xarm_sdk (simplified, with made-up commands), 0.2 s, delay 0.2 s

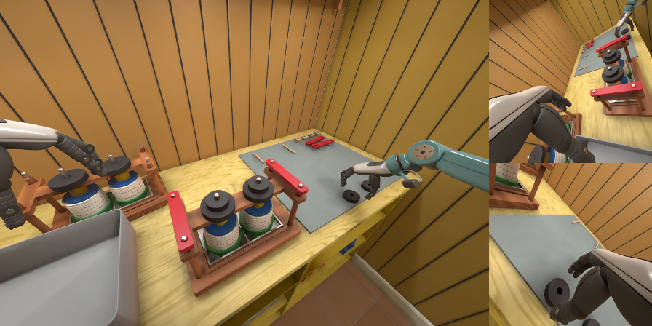R 551 -474 57, 0 0 -100, 86 51 0, 70, tips 15 4 124, 21 89 126, 4 89 125. L 402 241 303, 1 0 -100, -89 45 -1, 94, tips 15 8 124, 21 -101 126, 4 -101 126. Base. Head -8 36. Camera 185 -12 484, 80 -11 -59, -14 -99 0
right.set_servo_cartesian([550.5, -474.3, 56.6, -179.8, 0.0, 120.6])
right.set_gripper_position(620)
right.move_thumb(15.0, 4.0, 124.3)
right.move_index(20.9, 89.1, 125.8)
right.move_middle(4.5, 89.1, 125.4)
left.set_servo_cartesian([402.3, 240.6, 302.8, -179.6, 0.2, -116.7])
left.set_gripper_position(830)
left.move_thumb(14.9, 7.7, 124.3)
left.move_index(21.3, -101.0, 125.8)
left.move_middle(3.8, -101.1, 125.7)
base.move(0.0, 0.0, 0.0)
head.move(-8.0, 35.9)

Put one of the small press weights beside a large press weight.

right.set_servo_cartesian([551.3, -473.4, 28.0, -179.8, 0.0, 120.5])
right.set_gripper_position(535)
right.move_thumb(15.0, 10.0, 124.3)
right.move_index(20.9, 86.1, 125.8)
right.move_middle(4.5, 84.1, 125.4)
left.set_servo_cartesian([402.4, 240.5, 302.8, -179.6, 0.2, -116.8])
left.set_gripper_position(832)
left.move_thumb(15.0, 7.7, 124.2)
left.move_index(21.2, -100.8, 125.8)
left.move_middle(3.9, -101.3, 125.7)
base.move(-0.1, 0.1, 0.0)
